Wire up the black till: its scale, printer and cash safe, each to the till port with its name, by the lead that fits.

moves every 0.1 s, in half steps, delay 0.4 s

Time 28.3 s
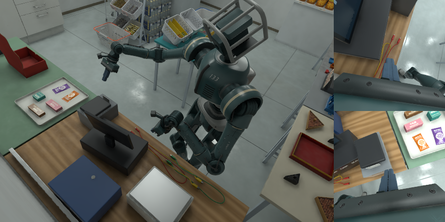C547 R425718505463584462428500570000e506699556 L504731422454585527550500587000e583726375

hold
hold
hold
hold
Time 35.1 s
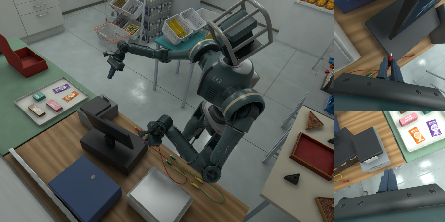C547 R430719510461585464432500574000e517698556 L497727398465593515476476594010e573715359

L449540412508462499500
L455536429504472500500
L463530446502480502500
L476518469500488502500
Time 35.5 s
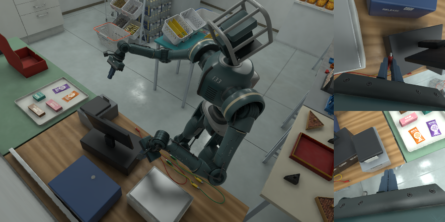C547 R430718510461585464432500574000e517698557 L491733379461591512442466574010e578717358

L488510485500494500500
L495502495
hold
hold
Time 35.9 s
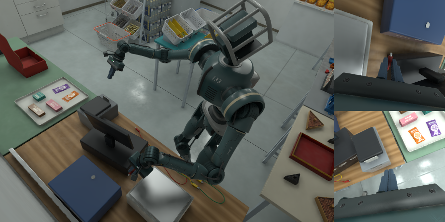C547 R430719510461585464433500574000e517698556 L482741363459591507427463557010e575716358

hold
L492512501495504493500
L480526500490508485500
L462548503488510483500
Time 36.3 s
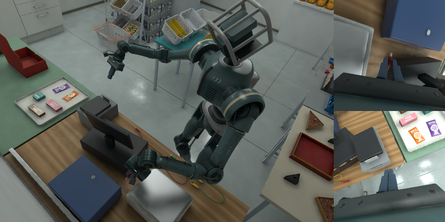C547 R430719510461585464433500574000e517698557 L480742361459591506425463555010e574716359

L446562507490508487500
L438562518500500500500
L437552528510490515500
L454532522512490519500
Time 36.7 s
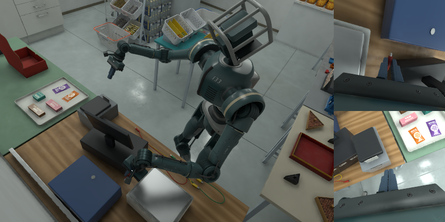C547 R430718510461585464433500574000e517698556 L477746361466594504425471559010e570714360

L477514507508492515500
L490504501505496507500
hold
hold
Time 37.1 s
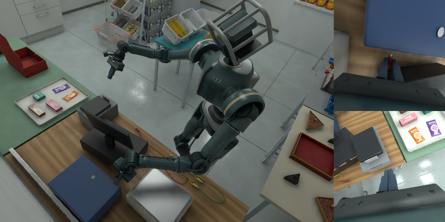C547 R430719510461585464433500574000e517698556 L464758365464593505425468557010e559712367

hold
L497500494
L493498489
L490496485
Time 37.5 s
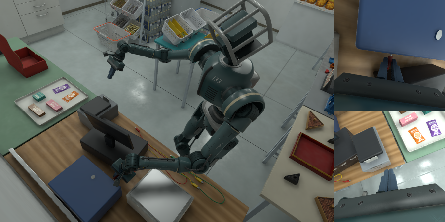C547 R430719510461585464433500574000e517698556 L462759365460591507425463555010e560714369

L488498483
L488500481
L485500480
hold
L488500483
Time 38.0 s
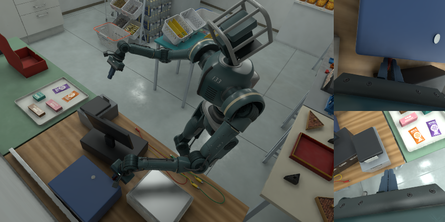C547 R430719510461585464433500574000e517698556 L461759363460591507425463555010e558712369

hold
L490500485
hold
L488500485
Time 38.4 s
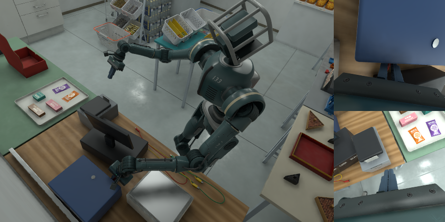C547 R431718510461584464433500574000e517698557 L460758362461592508425463555010e556710369

hold
L488500485497498504500
hold
L490500485
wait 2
L493500491
L495500495
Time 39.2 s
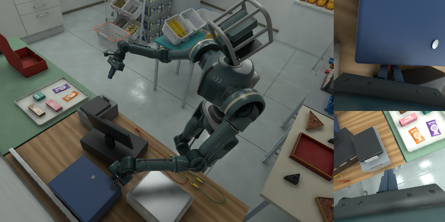C547 R431718510461584464433500574000e517698556 L460759361461592508425463555010e556710369

hold
hold
L500500500
L502500504
hold
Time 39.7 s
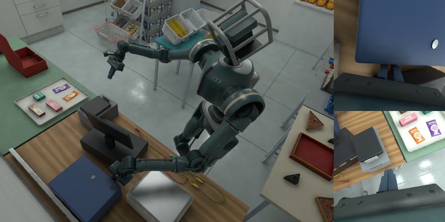C547 R430718510461585464432500574000e516698556 L460759361460591508425463555010e556711369

hold
hold
L502498502500500498517
hold
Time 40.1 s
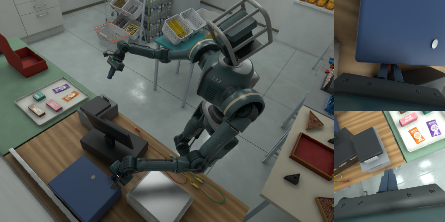C547 R430719510461585464432500574000e516698556 L460759361459591506425462555010e557712369

L500500500
hold
R500502498 L500498500
R502502486498504500500 L504484500
R508506467496512500500 L510466497498502500500
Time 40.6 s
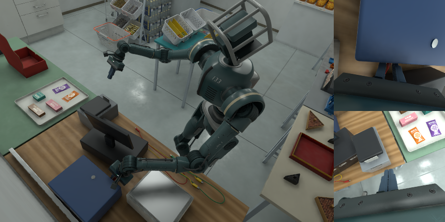C547 R430718510461585464433500574000e517698556 L460758362459591506425463555022e557711369

R514510436497526504500 L521446493490512503500
R519514411497540508500 L535434490478524505500
R522518401495546513500 L546434480468536504500
R522524401495544513500 L551442472460542505500
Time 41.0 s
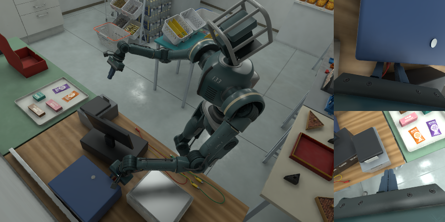C547 R431719509460584464433501575000e517699556 L460757362460591506425463555027e557711368

R519534405497540510500 L550450462459544507500
R519540407497538510500 L545456458461542507500
R519546409499534510500 L538462461466536504500
R516548417499528510500 L529472470474528503500
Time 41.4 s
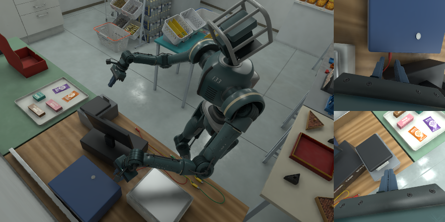C547 R435722492448581473455500589000e517706549 L467744359458591499436471571027e564711361

R512542432499522508500 L516484480484518502500
R510534446499516506500 L507492489492508501500
R506520467500510504500
R504510485 L502500500500500500500
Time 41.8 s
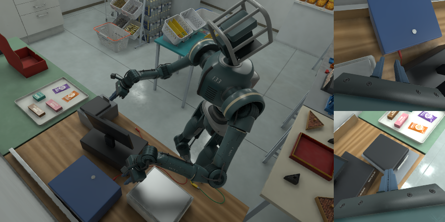C547 R439730471436576488481500598000e518716532 L477734351451586487462493592027e576709351

R502504496 L500500500
R500502498
hold
L500500500
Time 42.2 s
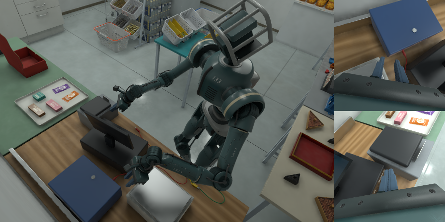C547 R441738459432573497494500600000e520720520 L480732348449585484470500595027e579707348

R500502500
R500510502
R498524502
R498542502
R498558502498500500500
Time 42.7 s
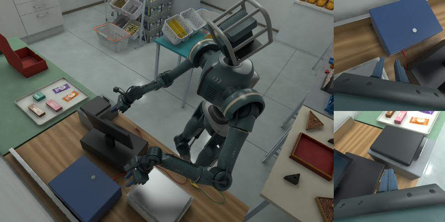C547 R441738459432573497495499600000e520720519 L480732348449585484470500595027e579707348

R496562502
R493554505
R489542509
R486528514
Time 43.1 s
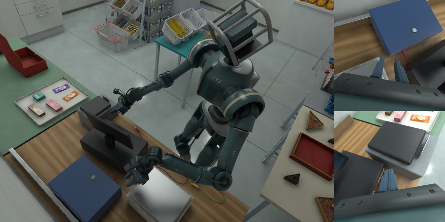C547 R441743459432573497495500600000e521721519 L480731348449585484470500595027e579707348

R484514516
R484504516
R482498518
R475500525
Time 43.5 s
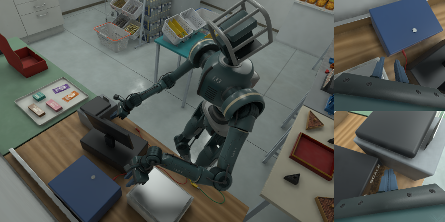C547 R440755460432573496495500600000e524723520 L480732348449585484470500595027e579707348

R468500532
R464500537
R460500537
R460500537
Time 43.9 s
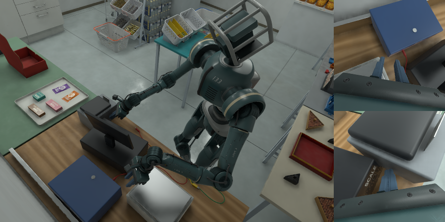C547 R438757462433574495494501600000e524723521 L480731348449585484470500595027e579707348

R464500535
R467502530
hold
hold
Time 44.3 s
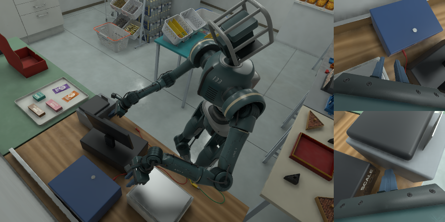C547 R436757465433574494493502600000e523722522 L480731348449585484470500595027e579707348

hold
hold
hold
R487500512
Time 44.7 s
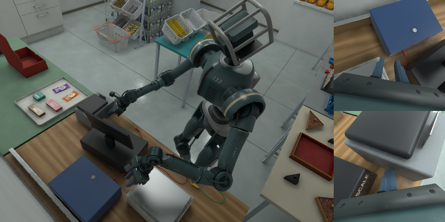C547 R433757468433574494493502600000e522721523 L480731348449585484470500595027e579707348

R487500512
R484500516
R482500518
R481500523
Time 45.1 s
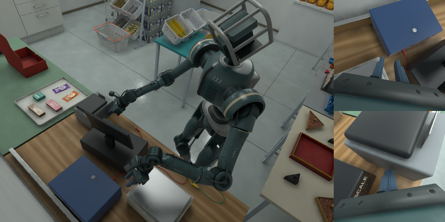C547 R432757468432574495494501600000e522721524 L480731348449585484470500595027e579707348

R481500525
Re491492509
hold
hold
hold
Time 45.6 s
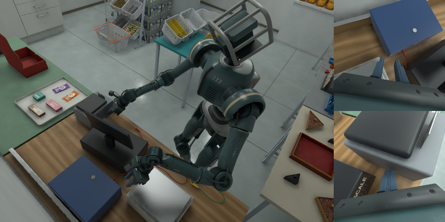C547 R431757469433574495494501600000e522721524 L480731348449585484470500595027e579707348

hold
R495502507
R502498500
R517484492500500500500
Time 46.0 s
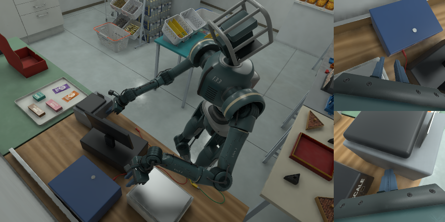C547 R431757470432574495494501600000e521720525 L480731348449585484470500595027e579707348

R534466482
R546446480500502500500
R556440481500506500537
R573464473500514500500
R590498461500520502500
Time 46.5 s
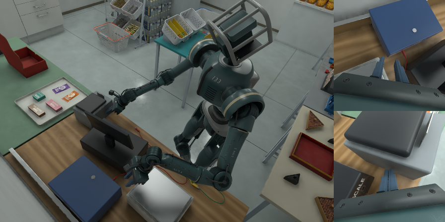C547 R432756470432573495494501600000e522721525 L479732348449585484470500595027e579707348

R599522452500522504500
R599530450500524504500e543530452
R597536450502526502500
R591538453502524502500
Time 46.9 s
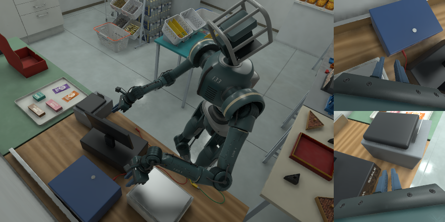C547 R447745464432573500501501600019e527725522 L480731348449585484470500595027e579707348

R578534460500522502500
R559526473500518502500
R536516483500510502500
R517508492500504502500
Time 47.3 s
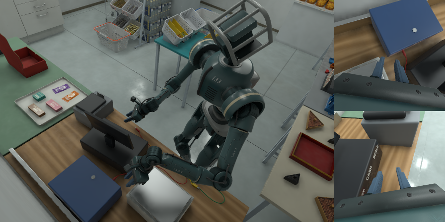C547 R466751455431572511517501599037e534730514 L480732348449585484470500595027e579707348

R508504497500502500500
hold
hold
hold
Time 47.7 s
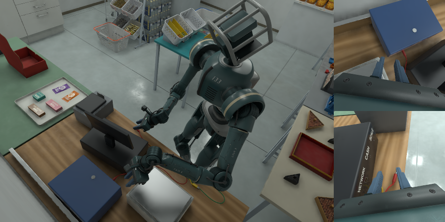C547 R479757449432571520529501596037e542732506 L480731348449585484470500595027e579707348

hold
R498500500
R498500498
hold
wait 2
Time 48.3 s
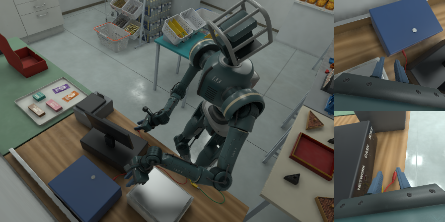C547 R480757448432571521530501595037e543733506 L480732348449585484470500595027e579707348

R502510504
R505524509
R507538511502500500500
R505542507
R502532504
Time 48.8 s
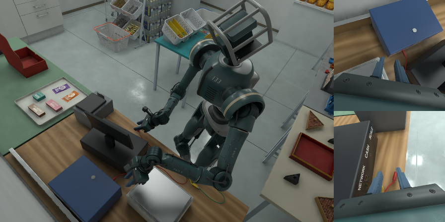C547 R480757448432571521530501595037e543733505 L480732348449585484470500595027e579707348

R502518502
R500508500
hold
hold
